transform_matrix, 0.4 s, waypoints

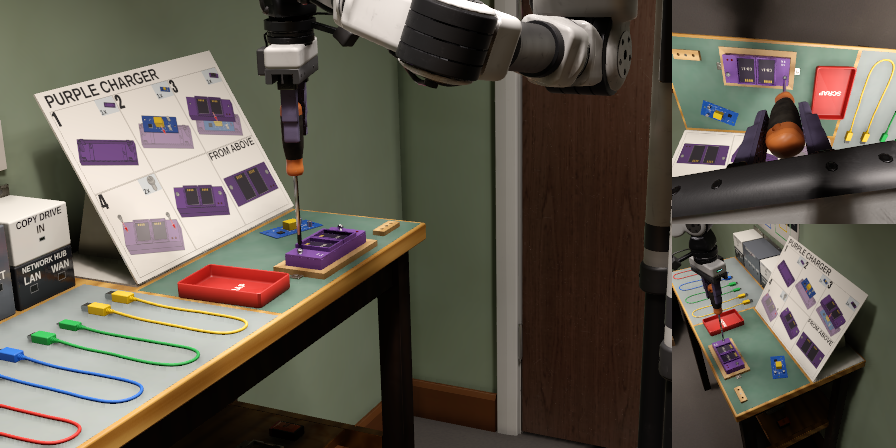R 626 45 205, 1 -1 -100, 3 100 -1, 33. Camera 292 1515 518, 18 -94 -29, -98 -18 -5
matrix: -0.999 0.033 0.008 0.626 0.033 0.999 -0.013 0.045 -0.008 -0.013 -1.000 0.205; gripper: 0.033

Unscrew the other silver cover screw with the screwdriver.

matrix: -0.999 0.033 0.008 0.626 0.033 0.999 -0.011 0.046 -0.008 -0.011 -1.000 0.193; gripper: 0.024
